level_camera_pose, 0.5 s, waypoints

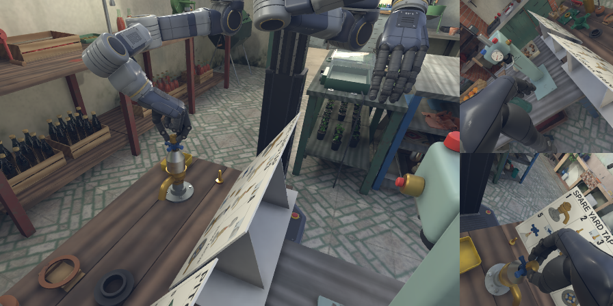R -136 347 585, 2 100 -1, 98 -1 18, 13, tips 15 32 124, 24 60 125, 6 60 125, -10 42 56, -22 42 51. L 307 172 519, 0 100 0, 41 0 91, 96, tips 15 12 123, 21 -106 124, 4 -106 125, -13 -107 122, -28 -104 102. Base. Camera 546, 2 56 83, 100 -4 0
R466587396502600499598499518013t500500500i500500500m500500500r500500500l500500500 L577543380500600500541500591096t500500500i500500500m500500500r500500500l500500500 B500500500

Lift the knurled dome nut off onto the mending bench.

R466586396501600500598499519000t501517495i498490497m500493497r500501499l501499500
